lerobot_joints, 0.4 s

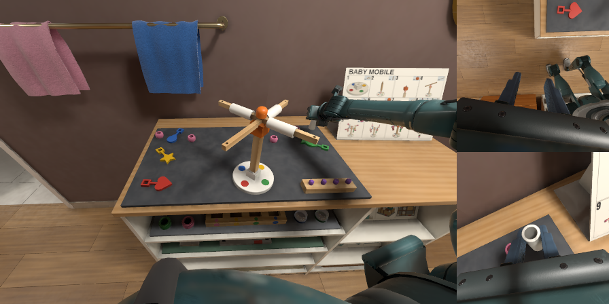R joints 97 64 -120 71 -131 34 70, 627 -581 935, 68 -39 -62, -50 -86 -1, 25. L joints 128 62 -98 105 -67 105 16, 402 293 1161, 8 -4 -100, -50 -87 0, 42. Torso joints 383. Base. Head -17 41. Camera 110 -25 1318, 72 -23 -66, -30 -95 0
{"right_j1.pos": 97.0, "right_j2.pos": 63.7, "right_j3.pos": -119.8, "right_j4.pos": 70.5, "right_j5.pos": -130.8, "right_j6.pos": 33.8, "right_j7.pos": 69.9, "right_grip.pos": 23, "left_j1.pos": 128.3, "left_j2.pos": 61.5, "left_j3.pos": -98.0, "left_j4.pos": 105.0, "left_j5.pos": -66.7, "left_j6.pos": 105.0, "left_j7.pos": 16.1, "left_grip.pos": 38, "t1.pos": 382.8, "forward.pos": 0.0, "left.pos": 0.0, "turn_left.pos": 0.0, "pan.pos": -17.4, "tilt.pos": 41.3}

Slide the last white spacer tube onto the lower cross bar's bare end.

{"right_j1.pos": 111.7, "right_j2.pos": 67.3, "right_j3.pos": -118.4, "right_j4.pos": 79.0, "right_j5.pos": -117.5, "right_j6.pos": 46.7, "right_j7.pos": 53.1, "right_grip.pos": 0, "left_j1.pos": 128.3, "left_j2.pos": 61.5, "left_j3.pos": -98.0, "left_j4.pos": 105.1, "left_j5.pos": -66.7, "left_j6.pos": 105.0, "left_j7.pos": 16.2, "left_grip.pos": 38, "t1.pos": 383.1, "forward.pos": 0.2, "left.pos": -0.3, "turn_left.pos": 0.0, "pan.pos": -17.4, "tilt.pos": 41.3}
